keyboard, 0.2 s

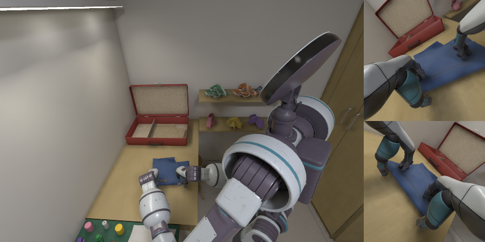R -55 1024 758, -4 100 8, -47 -9 88, 65, tips 22 15 153, 30 100 155, 6 101 154. L -237 1023 751, -1 100 9, 14 9 -99, 58, tips 21 -19 153, 30 -97 154, 6 -97 154. Base. Camera 1056, -3 56 83, 100 6 0

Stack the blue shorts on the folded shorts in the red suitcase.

R> f6 L> f5
